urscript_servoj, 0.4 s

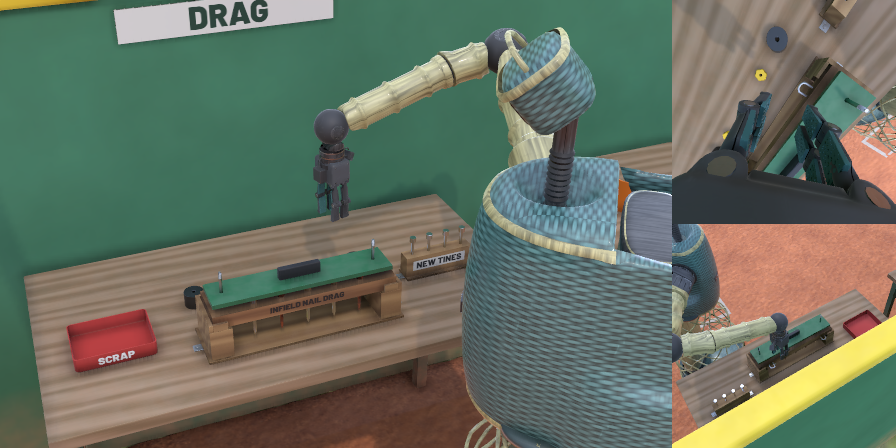R joints 144 65 29 118 -77 -73 -14, 607 -423 1016, -1 -1 -100, -81 59 0, 44. Torso joints 670. Camera 27 1431 2116, 25 -82 -51, -96 -29 0
servoj([2.5126, 1.1419, 0.4983, 2.0674, -1.3414, -1.2726, -0.2503])
rq_move(155)
set_torso([0.670])

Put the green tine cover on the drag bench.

servoj([2.3873, 0.9099, 0.6021, 2.0806, -1.2543, -1.1349, 0.0724])
